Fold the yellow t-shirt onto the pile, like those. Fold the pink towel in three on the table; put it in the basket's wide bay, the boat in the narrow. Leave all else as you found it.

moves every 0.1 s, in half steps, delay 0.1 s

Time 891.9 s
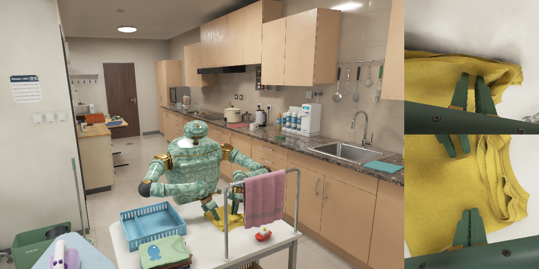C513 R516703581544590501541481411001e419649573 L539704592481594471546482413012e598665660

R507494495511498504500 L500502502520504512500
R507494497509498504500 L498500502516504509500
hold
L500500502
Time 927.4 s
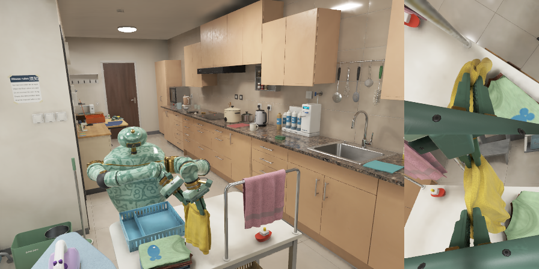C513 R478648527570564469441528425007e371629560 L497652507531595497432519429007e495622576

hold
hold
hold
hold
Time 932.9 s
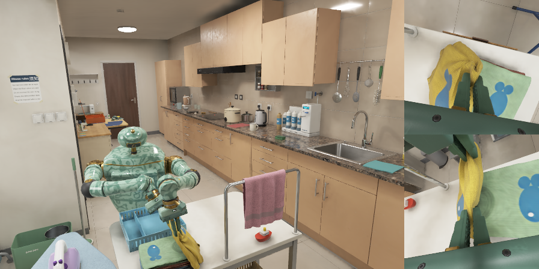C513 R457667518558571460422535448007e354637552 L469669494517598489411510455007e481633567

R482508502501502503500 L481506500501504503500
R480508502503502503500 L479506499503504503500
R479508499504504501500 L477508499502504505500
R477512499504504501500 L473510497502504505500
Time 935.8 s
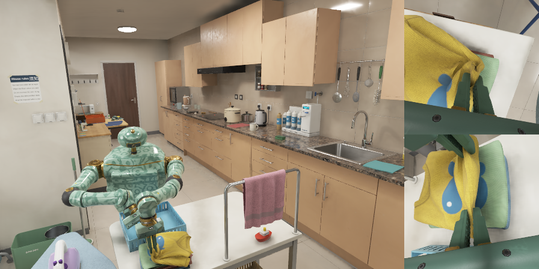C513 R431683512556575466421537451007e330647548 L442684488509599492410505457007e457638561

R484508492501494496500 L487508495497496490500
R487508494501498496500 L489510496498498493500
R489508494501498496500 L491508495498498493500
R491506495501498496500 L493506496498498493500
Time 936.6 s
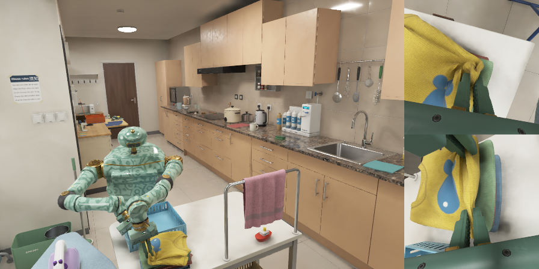C513 R426686509562573471426541447007e324652549 L439687485520598491413513453007e445638560

hold
hold
R496500499497500501512 L496500499499500502512
R494500498497502501518 L495500496497500503518
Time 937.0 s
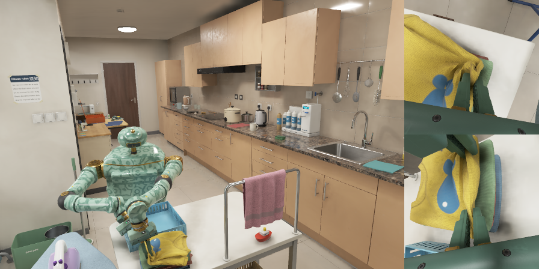C513 R426686509562573471426542446007e324652549 L438687485520598491413514453013e444638561

R492498497497502501500 L493498496496500505500
R494496498497500503507 L492498497496500507507
R492496499497500503500 L492498497496502507500
R490496499499502504500 L492498497494502506500
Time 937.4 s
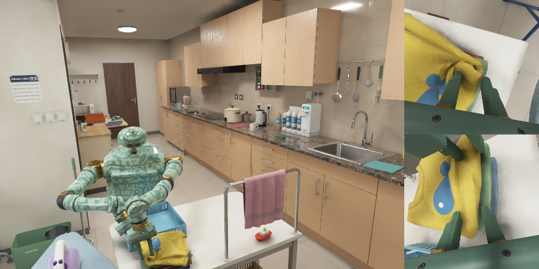C513 R424686508561573469425539446032e323651549 L437687484516598488412509453032e446638560

R488496498498502506500 L489496496493500508500
R489494496496502507500 L489494496493500508500
R486490497493502508500 L489490496493500508500
R484486499493502508503 L486484497490500509503
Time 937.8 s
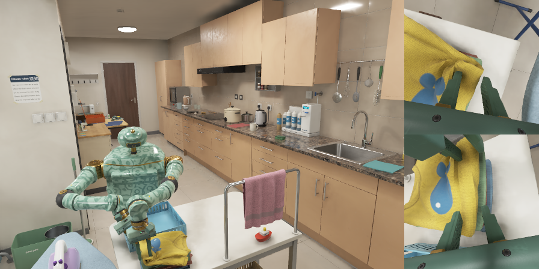C513 R422685507557575466423535446032e322649549 L435687483511598483412502453032e452640560

R485480499495502509500 L489480501490498509500
R489476502495500509500 L492476504491498508500
R491474508495496509500 L496474507493496508500
R488472511497492508500 L497472509496492507500e527488503
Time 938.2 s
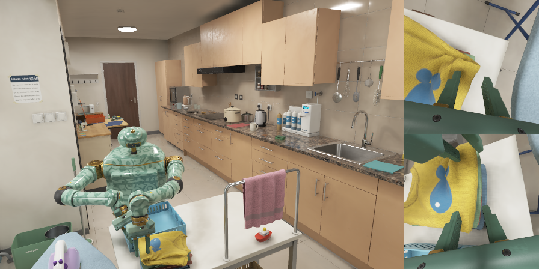C513 R419681507552577463421527445035e321645549 L432683483505597477413493452035e458640561

R488468517499490508500 L500468513496488505500
R487464521499490508500 L499466515496488505500
R487460521497492508500 L502464518496490505500
R486460523498492506500 L504464518497492503500
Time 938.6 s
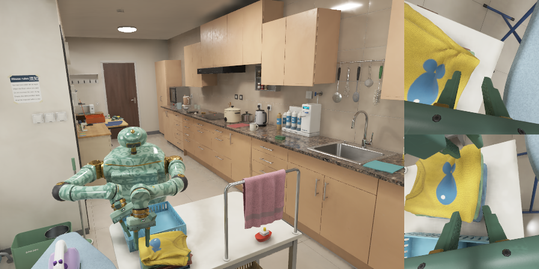C513 R417674511550579465423522440035e319639549 L432676486503596474417488445035e465638562

R486462523500492506500 L504464518497492503500
R488464523500492506500 L504464518497492503500
R489466520499494504500 L504468518499494504500
R490470518499496504500 L505474516499494504500
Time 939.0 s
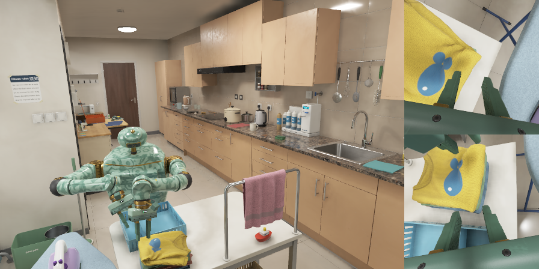C513 R414666515549581467426518435035e317632549 L433669489502596471421484441035e470635563

R494482511 L501484511
hold
hold
L500500500
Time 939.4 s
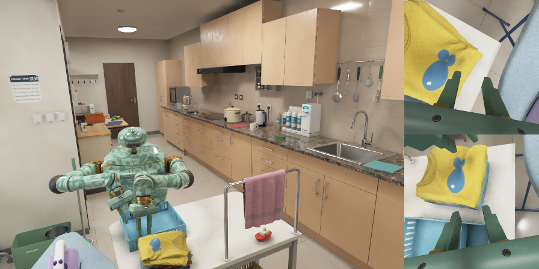C513 R413663517548581467427517434035e316630550 L434666491502596471422483439035e473633564

hold
hold
R484490503494490504505 L500496506496504499505
R469482504487480508500 L501492511494508500500
R464478507482476509500 L500488513491508501500
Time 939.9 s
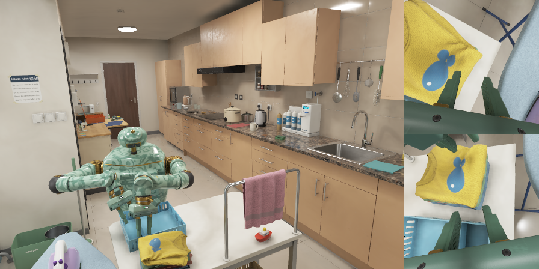C513 R412663517548581467428515432040e315629550 L434666491502595470422483441040e473633564

R464478507484476509500 L500488513491508501500
R465480505483476511500 L501490511491508501500
R463478504483476511500 L501490511491508501500
R465480505483476511500 L498488512491510501500
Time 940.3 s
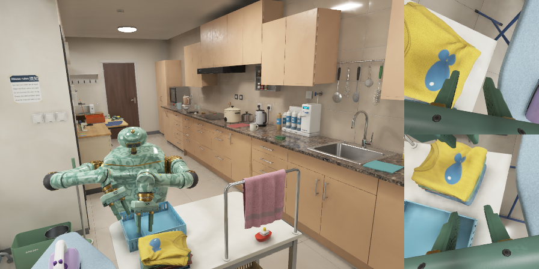C513 R404658518548581465441500419040e307626552 L434664493499593464418478447040e479634566

R465478505482474511500 L498488512492510499500
R465480505482474511500 L500490513492508499500
R465480505483474511500 L502490513491508501500
R466480505483474511500 L500490513491510501500
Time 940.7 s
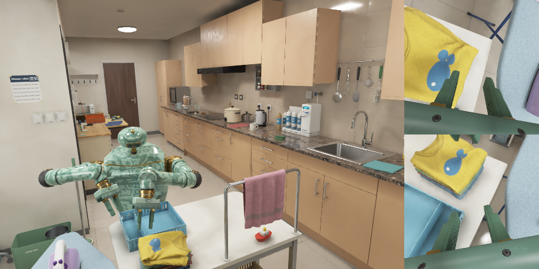C513 R396654519548580464458485411040e300623556 L434662496496591458415475454040e483635568

R469482504482474511500 L501488511491510501500
R470482502482472511500 L501488511491510501500
R470484502482472511500 L500488513491510501500
R472484501482474511500 L499488515491510501500
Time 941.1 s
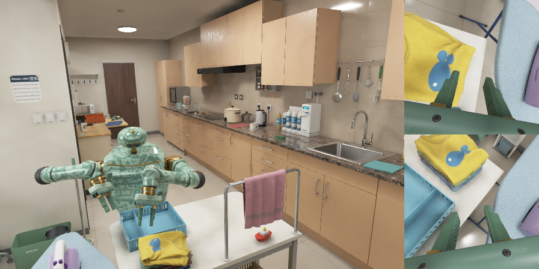C513 R389650520549579463478469407040e294621559 L434659498492587452412471462040e488637570

R475484500481474512500 L500488513491510501500
R477486500481472512500 L500490513489510501500
R479488499481472512500 L500488513489510501500
R480490495479472512500 L499488515491510501500
